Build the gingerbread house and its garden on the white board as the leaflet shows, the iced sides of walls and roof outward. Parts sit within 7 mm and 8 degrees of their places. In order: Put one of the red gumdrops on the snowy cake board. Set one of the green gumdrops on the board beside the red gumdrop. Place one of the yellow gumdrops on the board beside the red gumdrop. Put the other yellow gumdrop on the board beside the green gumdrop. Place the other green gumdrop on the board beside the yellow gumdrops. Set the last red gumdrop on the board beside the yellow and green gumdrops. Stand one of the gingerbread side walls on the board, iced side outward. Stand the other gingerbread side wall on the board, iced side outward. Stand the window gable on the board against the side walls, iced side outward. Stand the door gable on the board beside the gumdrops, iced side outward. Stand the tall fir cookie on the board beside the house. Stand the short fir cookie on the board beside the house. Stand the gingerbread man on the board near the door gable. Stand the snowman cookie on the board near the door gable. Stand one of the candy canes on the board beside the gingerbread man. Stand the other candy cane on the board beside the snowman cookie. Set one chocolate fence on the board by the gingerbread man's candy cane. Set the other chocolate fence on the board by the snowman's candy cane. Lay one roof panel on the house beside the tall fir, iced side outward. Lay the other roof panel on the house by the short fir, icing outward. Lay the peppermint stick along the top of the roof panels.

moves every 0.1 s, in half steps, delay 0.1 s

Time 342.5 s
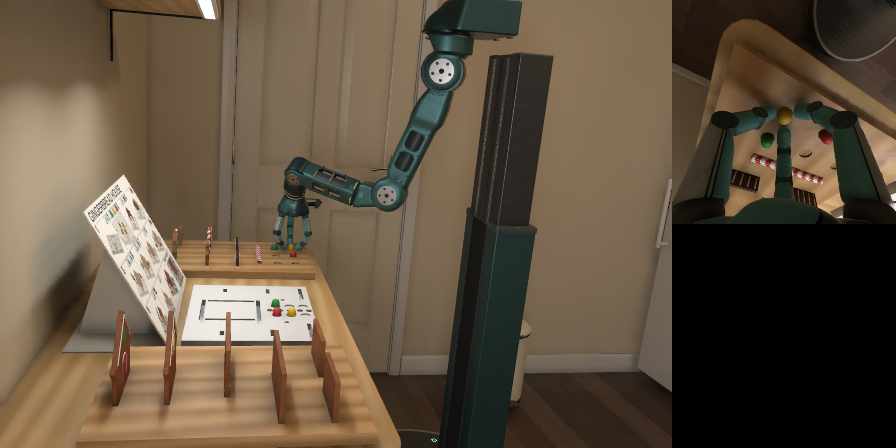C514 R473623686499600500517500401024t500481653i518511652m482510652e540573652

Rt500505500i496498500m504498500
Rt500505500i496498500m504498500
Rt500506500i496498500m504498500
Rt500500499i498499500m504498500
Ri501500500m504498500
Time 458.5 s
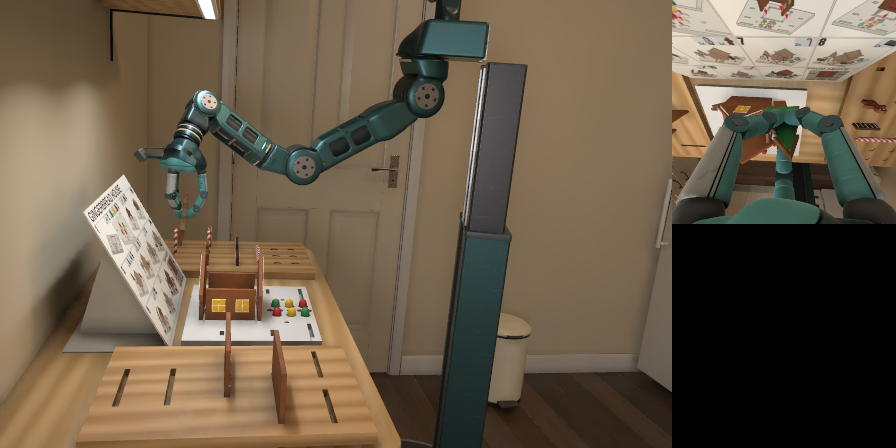C514 R420579574499600494533506594004t500492651i507504651m487508653e482553611

R534496401496500499500t499507497i490499496m517489490
R540502402496500499500t499507497i490499496m517489490
R543510407496500497500t499507497i490499496m517489490
R548524412499500496500t499507496i490499495m517489489
R553538421499502496500t499507496i490499495m517489489
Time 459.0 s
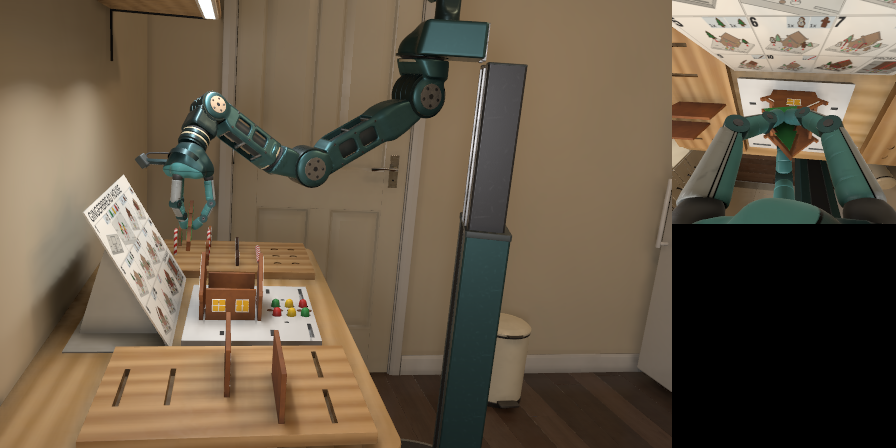C514 R430580547502600491534508594005t500492652i507504651m487508653e488552597

R556552432501502496500t499507496i490499495m517489489
R556564444503500495500t498507497i490499496m517489490
R547572458503502496500t498507497i490500496m517489490
R540576471503502496500t499507496i490500495m517489489
R530566484502502498500t499507496i490500495m517488489
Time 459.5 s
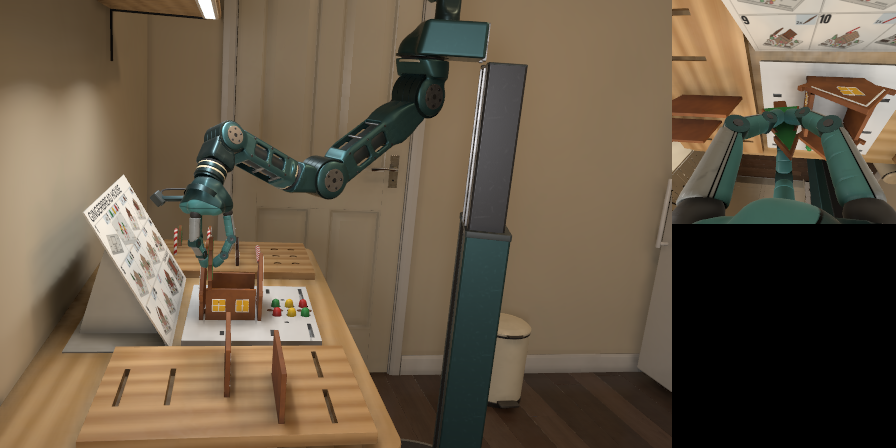C514 R445596531506600494535504593005t500492652i507504651m487508653e498559591

R522552490502502500500t499507496i490500495m517488489
R515536495t499506497i490500496m517488489
R509522498t499506497i490500496m517488489
Rt499506497i490501496m517488489
Rt499506497i490501496m517488489
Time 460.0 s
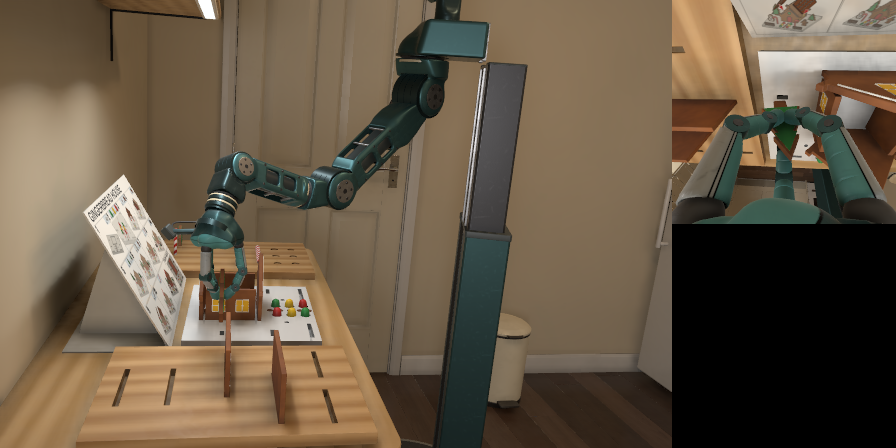C514 R449607529506600495536502593005t500492651i507504651m487508653e501562591

R498498502500500500500t499506497i490501496m517488489
Rt499506497i490501496m517488489
R500500500t499506497i490501496m517488489
Rt499506497i490501496m517488489
Rt499506497i490501496m517488489
Rt499506497i490501496m517488489
Rt499506497i490501496m517488489
R502504502t499506497i490501496m517488489
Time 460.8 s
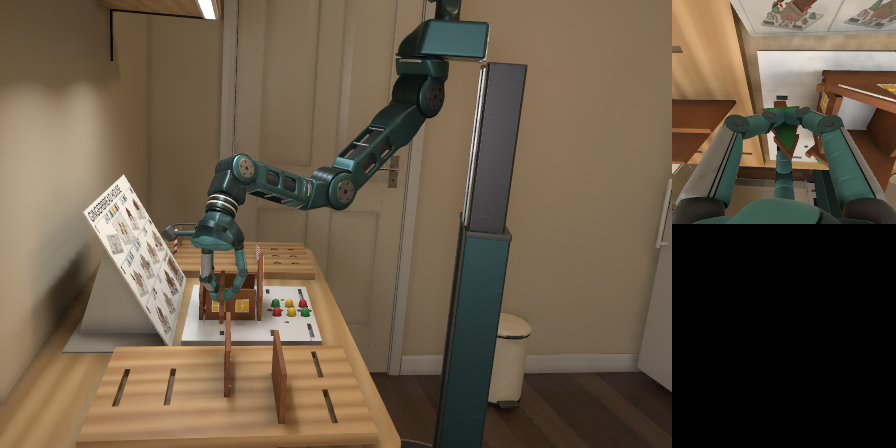C514 R449607529506600495536502593005t500492651i507504651m487508653e501562591

R502508502t499506497i490501496m517488489
R502510500t499506497i490501496m517487489
R504510501500500502500t499506496i490501496m517487488
R504510501t499506496i490501496m517487488
R502512502t499506496i490501496m517487488
